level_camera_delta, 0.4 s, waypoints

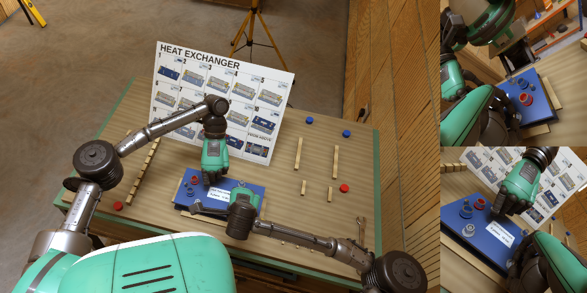R 70 835 384, 0 100 0, 19 0 98, 1, tips 17 35 106, 18 58 108, 7 43 65, -10 41 57, -21 40 52. L -4 835 501, 1 100 1, 2 -1 100, 1, tips 18 -35 106, 19 -58 109, 7 -44 66, -10 -40 58, -21 -40 53. Base. Camera 907, 3 81 59, 100 -4 0

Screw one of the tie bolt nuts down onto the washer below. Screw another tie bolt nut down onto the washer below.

R500500499499518500499t503518488i505481487m500501498r500500499l500500500 L498500499500517501499t502482489i504519486m500499497r500499498l500499499 B500500500
